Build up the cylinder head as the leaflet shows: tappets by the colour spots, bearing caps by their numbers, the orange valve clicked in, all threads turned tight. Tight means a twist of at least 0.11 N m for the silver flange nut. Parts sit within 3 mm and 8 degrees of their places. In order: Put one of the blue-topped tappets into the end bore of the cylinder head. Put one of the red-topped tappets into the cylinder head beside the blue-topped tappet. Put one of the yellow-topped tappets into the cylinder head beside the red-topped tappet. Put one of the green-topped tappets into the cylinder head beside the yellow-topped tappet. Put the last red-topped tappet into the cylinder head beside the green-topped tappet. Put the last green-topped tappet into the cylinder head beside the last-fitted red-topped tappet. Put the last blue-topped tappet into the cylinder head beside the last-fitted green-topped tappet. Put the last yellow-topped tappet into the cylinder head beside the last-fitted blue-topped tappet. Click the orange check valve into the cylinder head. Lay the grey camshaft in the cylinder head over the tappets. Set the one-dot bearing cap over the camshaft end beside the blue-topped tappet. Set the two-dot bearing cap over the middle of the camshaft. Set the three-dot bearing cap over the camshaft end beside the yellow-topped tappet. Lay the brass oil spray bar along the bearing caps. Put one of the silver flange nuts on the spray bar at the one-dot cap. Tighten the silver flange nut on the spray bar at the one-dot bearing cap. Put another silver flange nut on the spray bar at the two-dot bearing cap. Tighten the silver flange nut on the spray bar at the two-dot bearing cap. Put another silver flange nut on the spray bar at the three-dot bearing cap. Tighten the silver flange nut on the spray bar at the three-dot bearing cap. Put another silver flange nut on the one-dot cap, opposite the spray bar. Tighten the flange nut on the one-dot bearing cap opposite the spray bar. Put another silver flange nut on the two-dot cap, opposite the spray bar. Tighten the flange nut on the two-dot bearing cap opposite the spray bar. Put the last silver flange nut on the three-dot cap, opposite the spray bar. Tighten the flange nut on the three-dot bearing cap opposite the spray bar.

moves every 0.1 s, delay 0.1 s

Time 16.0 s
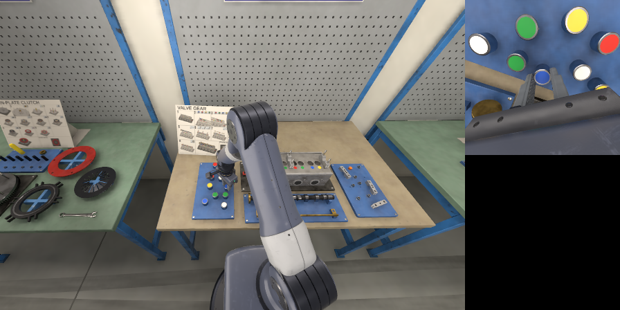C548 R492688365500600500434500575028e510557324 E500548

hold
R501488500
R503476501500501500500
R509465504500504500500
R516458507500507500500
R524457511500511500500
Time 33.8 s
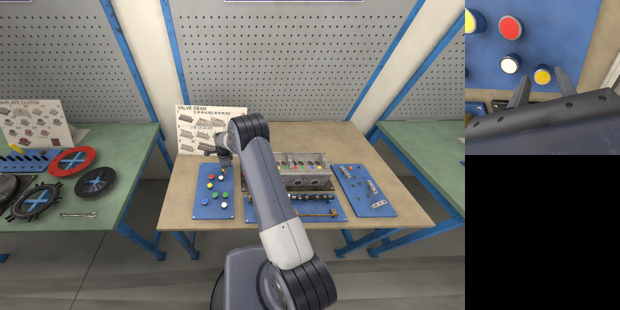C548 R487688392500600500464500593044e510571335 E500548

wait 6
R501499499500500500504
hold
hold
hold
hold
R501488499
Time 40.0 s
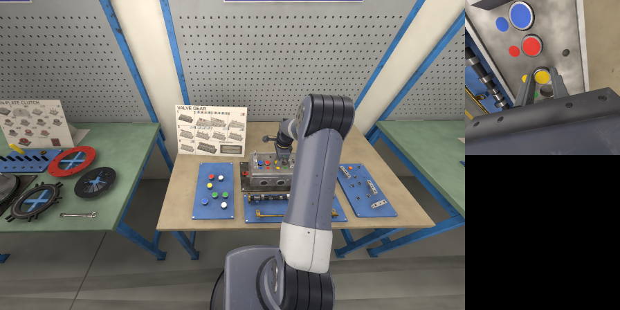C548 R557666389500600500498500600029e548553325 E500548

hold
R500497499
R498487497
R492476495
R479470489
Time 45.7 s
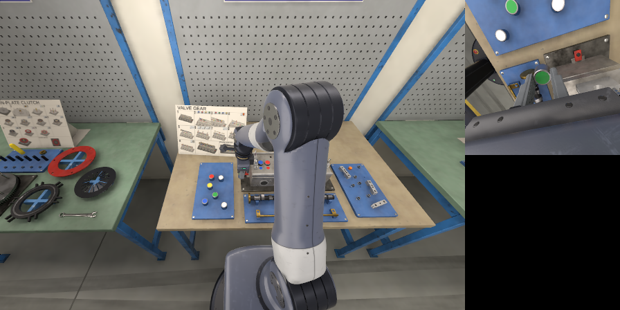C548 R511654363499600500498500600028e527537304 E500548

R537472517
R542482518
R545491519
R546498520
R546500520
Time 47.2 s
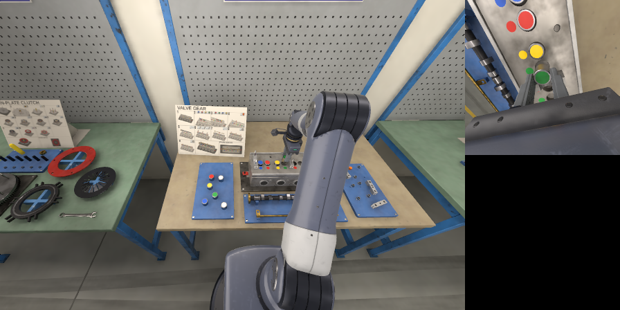C548 R566658389500600500498500600028e552550322 E500548

hold
hold
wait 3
R499499499
hold
hold
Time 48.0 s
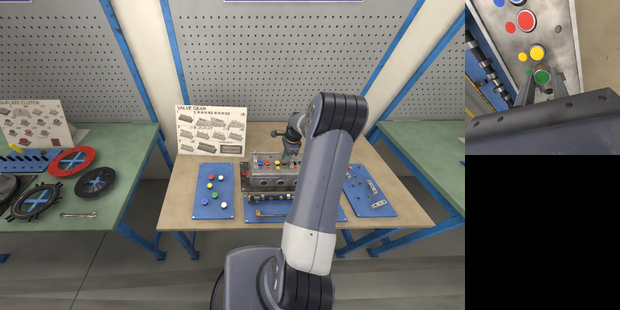C548 R565659389500600500498500600028e552550322 E500548

hold
R501500499
R501502499
R502504499
R502505499
R502505499
R501504499
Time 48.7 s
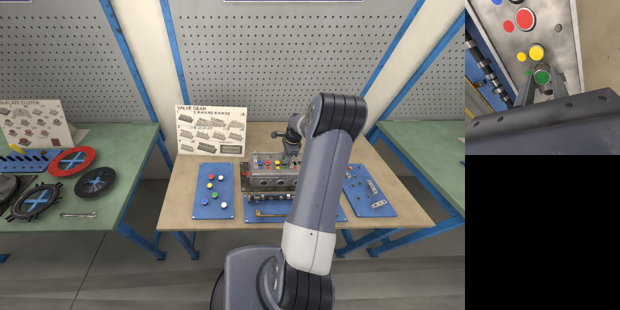C548 R566661389500600500498500600028e552551323 E500548

R501504499
R501505499
R500505499
R500505499
R500504499
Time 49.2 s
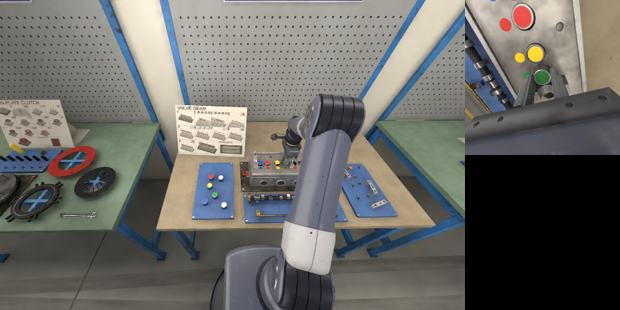C548 R567664389500600500498500600028e553552324 E500548

R500504499
R500505499
R500505499
R500503499
R500503499
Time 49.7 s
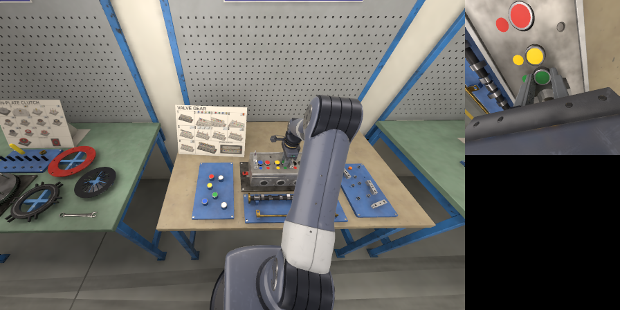C548 R566666389500600500498500600028e553553325 E500548

hold
hold
R500501499
R500500499500500500513
hold
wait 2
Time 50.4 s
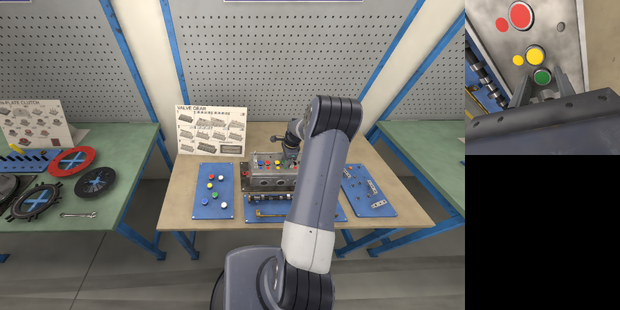C548 R566667389500600500498500600041e553554325 E500548

R500497499
R500488499
R500476499
R499463499
R495457499
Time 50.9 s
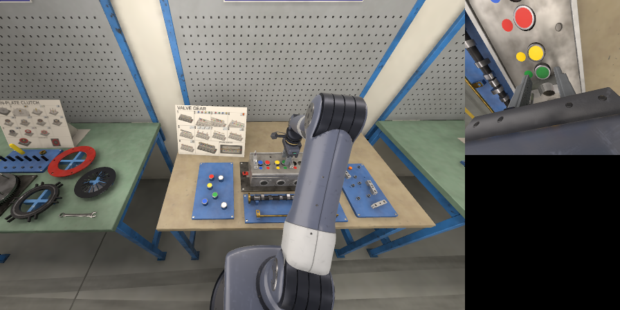C548 R566659389500600500498500600041e552551323 E500548

R479465498
R462478496
R453489495
R450496495
R450500495
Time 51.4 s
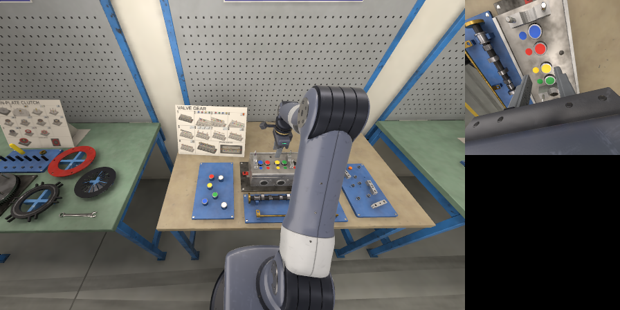C548 R549646387500600500498500600041e544543315 E500548

R450500495
R449501495
R451503496
R452510496
R454517496
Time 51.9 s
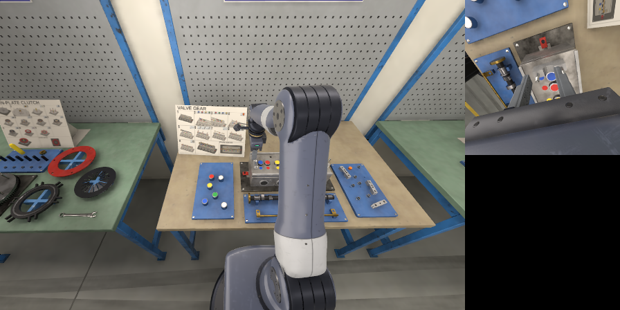C548 R521647385500600500498500600041e532543314 E500548

R456523496
R457526496
R458526495500500500500
R458527495
R459527496
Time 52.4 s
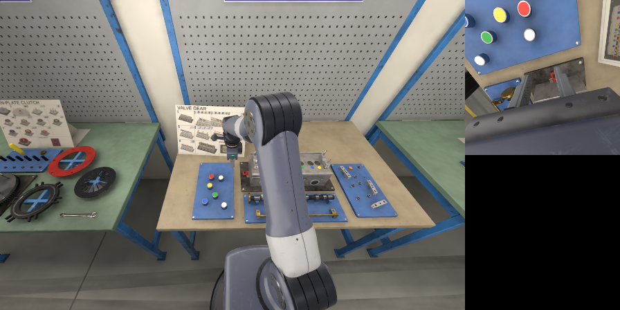C548 R496661383500600500498500600041e519549319 E500548

R459526497500500501503
R460525496
R462524496
R471518497
R481512498
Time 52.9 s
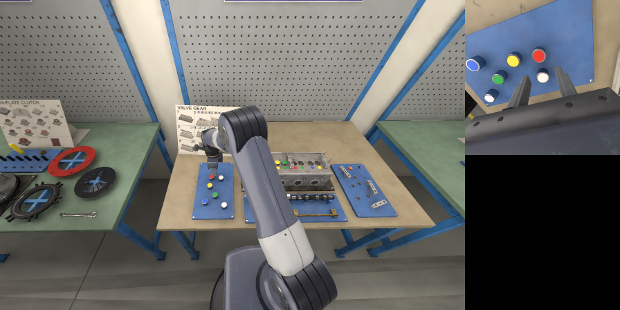C548 R474676381500600500498500600044e506560325 E500548

R491506498
hold
hold
R501499499
R501501499
R501510499
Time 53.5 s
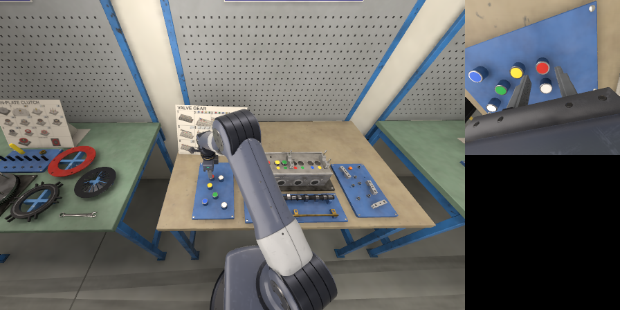C548 R470678380500600500498500600044e502564325 E500548

R501519499
R500521499
R501517499
R501510499
hold
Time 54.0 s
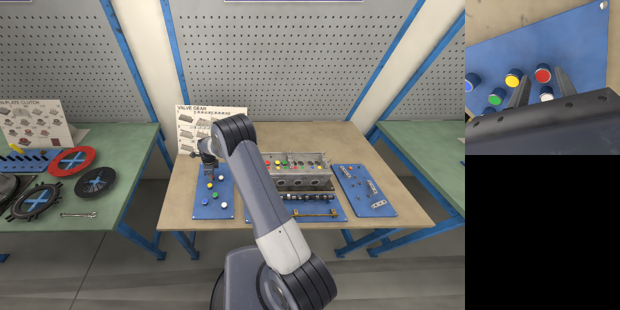C548 R470687380500600500498500600044e500569328 E500548

hold
R501499500500500500477
hold
hold
hold
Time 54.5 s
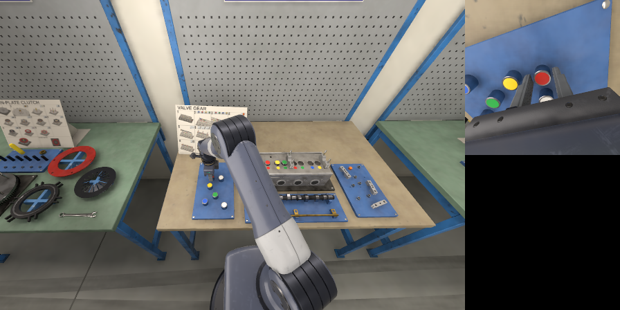C548 R470688381500600500498500600032e500570329 E500548

hold
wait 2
R501499499501500500504
hold
R501499499500500500500
hold
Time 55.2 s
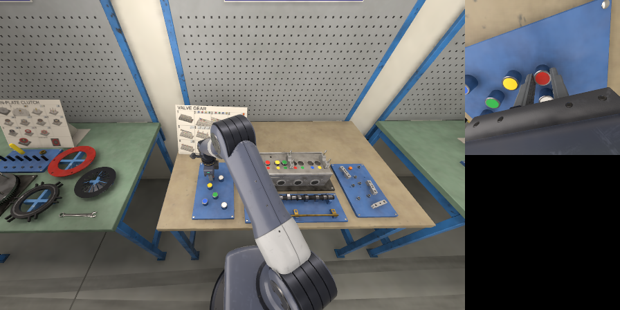C548 R470688381500600500498500600028e500569329 E500548

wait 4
R502499499
hold
hold
hold
R502486499
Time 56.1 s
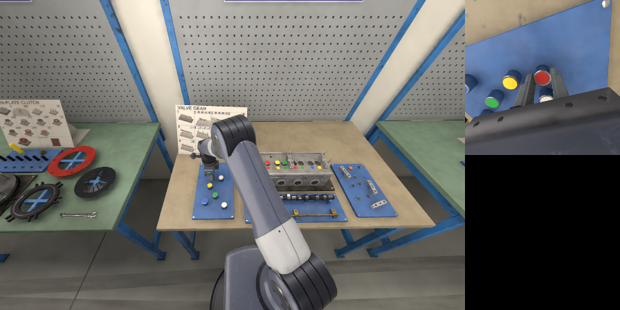C548 R470688381500600500498500600028e500569329 E500548

R505473499
R516464500
R527461501
R537461501
R543465502
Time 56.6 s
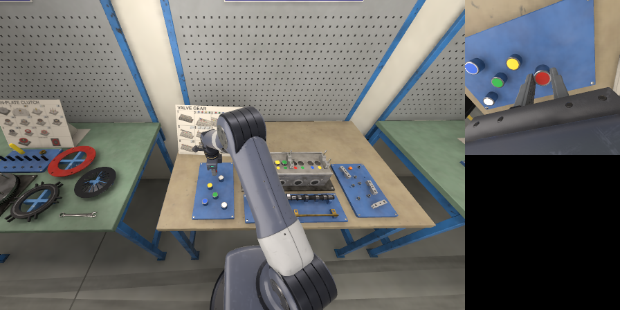C548 R477674381500600500498500600028e506560324 E500548

R545468502
R546467502
R545467502
R545468503
R545469503
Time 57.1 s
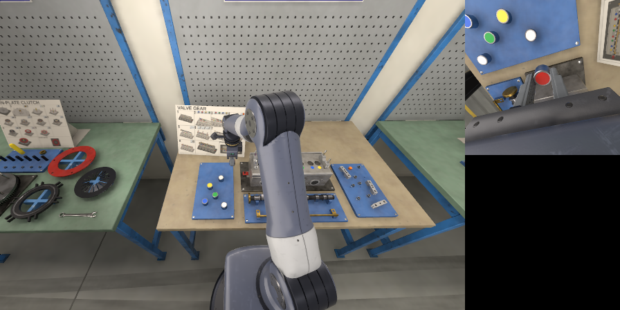C548 R501656383500600500498500600028e521547317 E500548

R545470502
R549476502
R551485503
R554492504500500500500
R554497503
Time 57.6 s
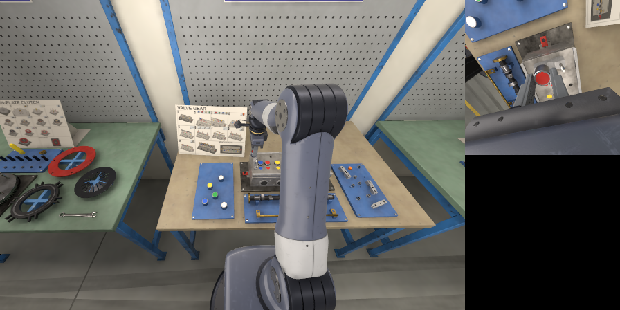C548 R527642385500600500498500600028e534541312 E500548

R554499503
R555500503
R556500503
R555500503
R554501503
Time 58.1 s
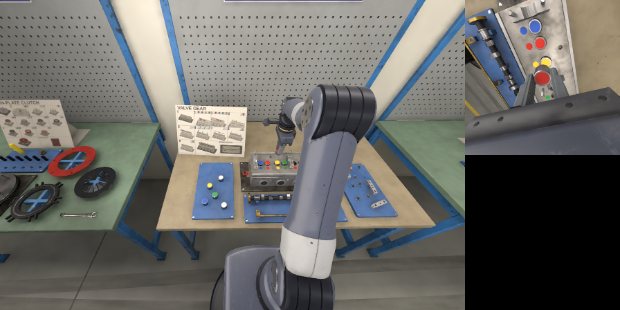C548 R557642387500600500498500600028e547542314 E500548

R551507502
R536523501
R519537500
R507537500
R501527499
